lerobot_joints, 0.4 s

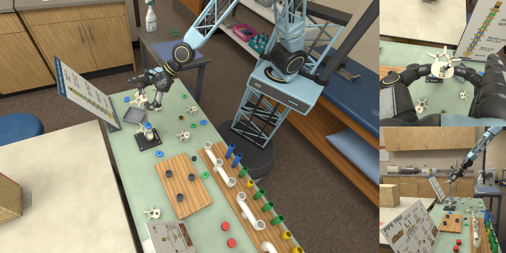R joints 33 25 3 116 42 -4 36, 706 -393 313, 55 -36 -75, -40 -91 14, 45, tips 0 -37 159, 30 108 170, 0 32 161, -30 98 176. Torso joints 502. Base. Camera 1106 129 934, -53 -34 -78, -62 78 8
{"j1.pos": 33.3, "j2.pos": 25.4, "j3.pos": 3.0, "j4.pos": 116.1, "j5.pos": 42.2, "j6.pos": -3.5, "j7.pos": 36.5, "grip.pos": 30, "thumb_x.pos": 0.0, "thumb_y.pos": -36.6, "thumb_z.pos": 159.1, "index_x.pos": 30.3, "index_y.pos": 107.8, "index_z.pos": 170.5, "middle_x.pos": 0.0, "middle_y.pos": 32.0, "middle_z.pos": 160.6, "ring_x.pos": -30.3, "ring_y.pos": 98.0, "ring_z.pos": 175.5, "t1.pos": 502.0, "forward.pos": 0.0, "left.pos": 0.0, "turn_left.pos": 0.0}

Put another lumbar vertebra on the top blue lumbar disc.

{"j1.pos": 44.8, "j2.pos": 26.4, "j3.pos": 16.6, "j4.pos": 118.0, "j5.pos": 39.1, "j6.pos": -10.7, "j7.pos": 36.7, "grip.pos": 20, "thumb_x.pos": 0.0, "thumb_y.pos": -33.6, "thumb_z.pos": 158.0, "index_x.pos": 30.3, "index_y.pos": 108.0, "index_z.pos": 170.2, "middle_x.pos": 0.0, "middle_y.pos": 26.2, "middle_z.pos": 158.8, "ring_x.pos": -30.3, "ring_y.pos": 98.0, "ring_z.pos": 175.6, "t1.pos": 502.0, "forward.pos": 0.0, "left.pos": 0.0, "turn_left.pos": 0.0}
